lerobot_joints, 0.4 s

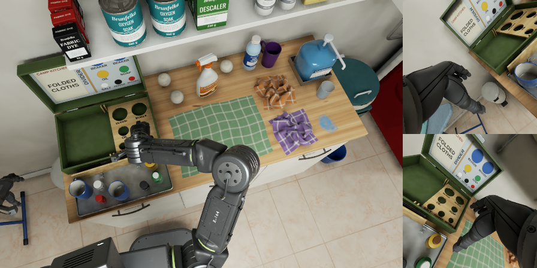R joints 141 27 -128 119 86 -54 85, 484 -68 1161, 0 0 -100, 100 7 0, 81, tips 13 -10 103, 18 89 104, 3 90 105, -11 90 102, -24 88 86. L joints 44 110 -36 137 83 -57 42, 381 358 1129, -1 0 -100, -100 -2 1, 73, tips 13 4 105, 18 -81 106, 3 -82 105, -11 -82 102, -24 -83 88. Torso joints 779. Base. Camera 117 -214 2077, 36 -7 -93, -17 -98 1
{"right_j1.pos": 140.9, "right_j2.pos": 27.2, "right_j3.pos": -128.0, "right_j4.pos": 118.9, "right_j5.pos": 86.0, "right_j6.pos": -54.2, "right_j7.pos": 85.2, "right_grip.pos": 100, "right_thumb_x.pos": 12.5, "right_thumb_y.pos": -10.3, "right_thumb_z.pos": 103.3, "right_index_x.pos": 17.7, "right_index_y.pos": 89.0, "right_index_z.pos": 104.3, "right_middle_x.pos": 3.3, "right_middle_y.pos": 89.6, "right_middle_z.pos": 105.3, "right_ring_x.pos": -10.5, "right_ring_y.pos": 89.9, "right_ring_z.pos": 102.2, "right_little_x.pos": -23.7, "right_little_y.pos": 87.8, "right_little_z.pos": 85.8, "left_j1.pos": 44.3, "left_j2.pos": 109.6, "left_j3.pos": -36.3, "left_j4.pos": 136.9, "left_j5.pos": 82.8, "left_j6.pos": -57.2, "left_j7.pos": 42.3, "left_grip.pos": 90, "left_thumb_x.pos": 12.8, "left_thumb_y.pos": 3.6, "left_thumb_z.pos": 104.5, "left_index_x.pos": 17.6, "left_index_y.pos": -81.2, "left_index_z.pos": 105.6, "left_middle_x.pos": 3.4, "left_middle_y.pos": -82.1, "left_middle_z.pos": 105.3, "left_ring_x.pos": -10.5, "left_ring_y.pos": -82.4, "left_ring_z.pos": 102.2, "left_little_x.pos": -23.7, "left_little_y.pos": -82.9, "left_little_z.pos": 88.5, "t1.pos": 778.6, "forward.pos": 0.0, "left.pos": 0.0, "turn_left.pos": 0.0}

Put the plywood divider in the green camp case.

{"right_j1.pos": 138.4, "right_j2.pos": 33.0, "right_j3.pos": -127.9, "right_j4.pos": 122.1, "right_j5.pos": 81.8, "right_j6.pos": -50.3, "right_j7.pos": 77.5, "right_grip.pos": 100, "right_thumb_x.pos": 12.5, "right_thumb_y.pos": -10.3, "right_thumb_z.pos": 103.3, "right_index_x.pos": 17.8, "right_index_y.pos": 89.0, "right_index_z.pos": 104.3, "right_middle_x.pos": 3.3, "right_middle_y.pos": 89.6, "right_middle_z.pos": 105.3, "right_ring_x.pos": -10.6, "right_ring_y.pos": 89.9, "right_ring_z.pos": 102.2, "right_little_x.pos": -23.7, "right_little_y.pos": 87.8, "right_little_z.pos": 85.8, "left_j1.pos": 38.7, "left_j2.pos": 87.9, "left_j3.pos": -26.3, "left_j4.pos": 139.5, "left_j5.pos": 68.5, "left_j6.pos": -77.1, "left_j7.pos": 55.1, "left_grip.pos": 44, "left_thumb_x.pos": 12.8, "left_thumb_y.pos": -17.9, "left_thumb_z.pos": 104.4, "left_index_x.pos": 17.6, "left_index_y.pos": -62.0, "left_index_z.pos": 105.4, "left_middle_x.pos": 3.4, "left_middle_y.pos": -62.8, "left_middle_z.pos": 105.3, "left_ring_x.pos": -10.5, "left_ring_y.pos": -63.0, "left_ring_z.pos": 102.2, "left_little_x.pos": -23.0, "left_little_y.pos": -64.5, "left_little_z.pos": 91.6, "t1.pos": 778.4, "forward.pos": 0.0, "left.pos": -0.1, "turn_left.pos": 0.0}
